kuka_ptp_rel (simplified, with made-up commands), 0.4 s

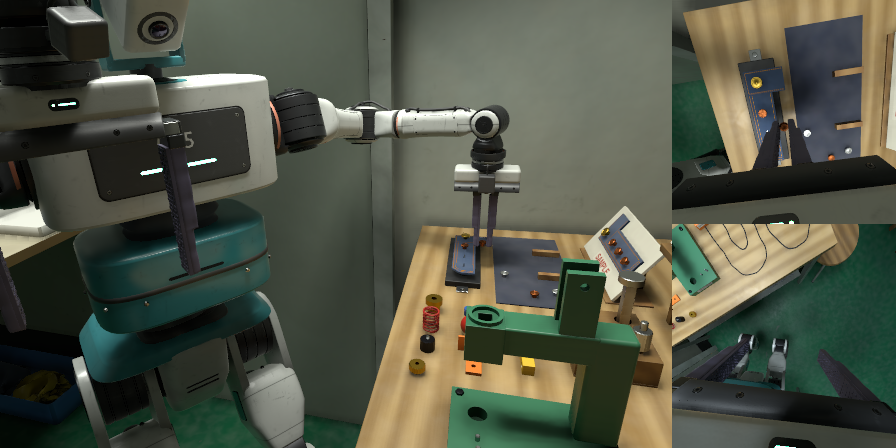R joints 124 38 -91 112 -57 98 -104, 349 -133 306, 0 0 -100, 0 -100 0, 128. L joints 109 125 -104 107 79 -94 -69, 180 614 68, 0 1 -100, 79 61 1, 16. Torso joints 320. Base. Camera 745 -165 485, -77 53 -37, 58 81 -5

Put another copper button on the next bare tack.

L: PTP_REL {A1 -0.52, A2 2.35, A3 -0.66, A4 7.43, A5 -0.31, A6 -0.02, A7 5.17}
L: GRIP(10.9)
